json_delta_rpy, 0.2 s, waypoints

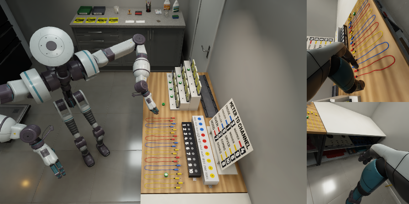R 579 -308 1097, 0 0 -100, 100 0 0, 119, tips 21 -14 152, 30 130 154, 6 130 155. L 522 507 953, 9 48 -87, -95 31 7, 26, tips 21 -26 153, 22 -90 155, 8 -54 93. Base. Camera 1318 -200 2194, -52 44 -73, 64 77 1

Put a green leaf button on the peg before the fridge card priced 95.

{"right": {"position": {"x": -0.4, "y": 0.6, "z": 0.2}}, "left": {"position": {"x": -15.8, "y": 36.6, "z": -8.4}, "rotation": {"roll": 8.2, "pitch": -2.9, "yaw": 4.3}, "thumb": {"thumb_x": 0.1, "thumb_y": -0.3, "thumb_z": -0.1}, "index": {"index_x": -0.1, "index_y": 0.3, "index_z": -0.1}, "middle": {"middle_x": -0.4, "middle_y": 0.5, "middle_z": -0.3}}}
